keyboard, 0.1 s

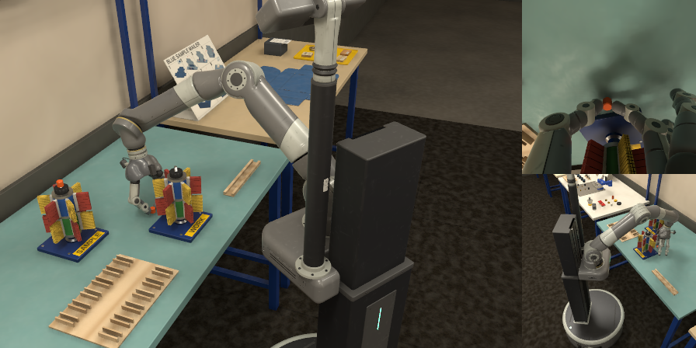R -361 952 1402, 16 98 -13, 65 0 76, 14, tips 0 -22 175, 30 107 170, 0 15 176, -30 107 171. Base. Camera 986, 0 51 86, 100 1 0

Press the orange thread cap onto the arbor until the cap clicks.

> r18 s1 x14 index 0 -2 1 ring 0 -2 1
